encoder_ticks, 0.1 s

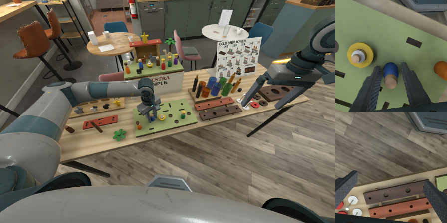R joints 91 65 -74 122 100 -104 59, 479 -353 280, 0 0 -100, 0 100 0, 128. L joints 69 37 -86 116 -109 89 -50, 513 149 36, 0 -1 -100, -79 61 0, 39. Torso joints 662. Base. Camera 129 7 639, 60 7 -80, 11 -99 0
3088,2785,1209,3441,3186,861,2719,128,2835,2472,1070,3363,812,3060,1478,39,662,0,0,2048

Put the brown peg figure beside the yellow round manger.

3088,2785,1209,3442,3186,861,2720,128,2838,2472,1071,3365,814,3062,1480,39,662,0,0,2048
